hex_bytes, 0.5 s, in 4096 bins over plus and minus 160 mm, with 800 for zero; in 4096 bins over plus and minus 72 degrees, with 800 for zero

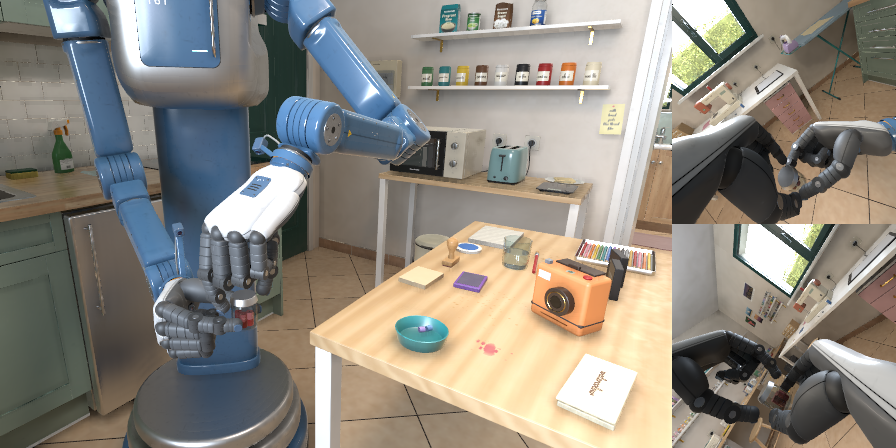R -145 327 595, 94 -4 -34, -34 0 -94, 16, tips 21 41 176, 21 92 178, 9 64 89, -14 61 79, -31 59 72. L -137 285 593, -1 100 2, 63 0 77, 33, tips 21 -29 177, 22 -104 178, 9 -62 105, -14 -57 94, -30 -55 84. Camera 1239, 0 28 96, 100 -1 0

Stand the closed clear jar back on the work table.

8017FC803800800800FD78008008008008008008008008008008008008008008007F57FD8158028012B5C16800800800800800800800800800800800800800800800
